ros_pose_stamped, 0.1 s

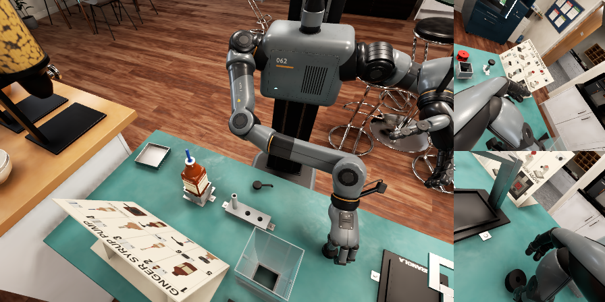R 579 211 835, -1 0 -100, 98 18 -1, 59, tips 16 9 124, 27 85 125, 6 85 124, -13 40 67. L 480 275 1128, 75 -61 -26, -53 -78 32, 96, tips 17 13 122, 29 -106 124, 6 -107 125, -18 -107 121. Base. Camera 886 31 1523, -60 -26 -76, -33 94 -6
right_pose: {position: {x: 0.5794, y: 0.2107, z: 0.8353}, orientation: {x: -0.641, y: -0.767, z: 0.002, w: 0.004}}
right_gripper: {position: 0.0594}
right_thumb: {thumb_x: 0.0165, thumb_y: 0.0090, thumb_z: 0.1238}
right_index: {index_x: 0.0270, index_y: 0.0849, index_z: 0.1251}
right_middle: {middle_x: 0.0056, middle_y: 0.0849, middle_z: 0.1242}
right_ring: {ring_x: -0.0131, ring_y: 0.0401, ring_z: 0.0667}
left_pose: {position: {x: 0.4802, y: 0.2745, z: 1.1278}, orientation: {x: 0.781, y: -0.139, z: 0.531, w: 0.299}}
left_gripper: {position: 0.0960}
left_thumb: {thumb_x: 0.0168, thumb_y: 0.0126, thumb_z: 0.1220}
left_index: {index_x: 0.0291, index_y: -0.1059, index_z: 0.1235}
left_middle: {middle_x: 0.0056, middle_y: -0.1069, middle_z: 0.1246}
left_ring: {ring_x: -0.0180, ring_y: -0.1070, ring_z: 0.1210}
base: {forward: 0.0000, left: 0.0000, turn_left: 0.000}

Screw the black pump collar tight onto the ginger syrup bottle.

right_pose: {position: {x: 0.5799, y: 0.2091, z: 0.8286}, orientation: {x: -0.642, y: -0.767, z: 0.002, w: 0.004}}
right_gripper: {position: 0.0547}
right_thumb: {thumb_x: 0.0165, thumb_y: 0.0130, thumb_z: 0.1238}
right_index: {index_x: 0.0270, index_y: 0.0824, index_z: 0.1251}
right_middle: {middle_x: 0.0056, middle_y: 0.0815, middle_z: 0.1252}
right_ring: {ring_x: -0.0131, ring_y: 0.0401, ring_z: 0.0668}
left_pose: {position: {x: 0.4804, y: 0.2745, z: 1.1277}, orientation: {x: 0.781, y: -0.139, z: 0.531, w: 0.299}}
base: {forward: 0.0002, left: 0.0000, turn_left: 0.000}
